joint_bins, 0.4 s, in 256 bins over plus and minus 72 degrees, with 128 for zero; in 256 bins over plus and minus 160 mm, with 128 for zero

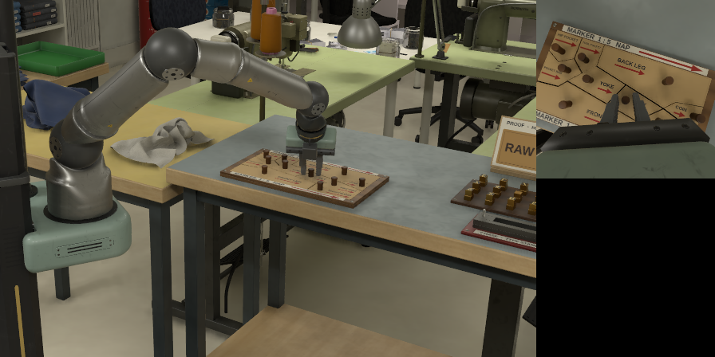R joints 71 47 65 102 -23 47 -59, 554 -149 32, 25 36 -90, 83 -56 0, 24. Torso joints 454. Base. Camera -418 -1799 768, 43 82 -37, 89 -45 2

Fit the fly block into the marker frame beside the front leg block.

134 121 137 127 133 137 128 117 129 128 128 128
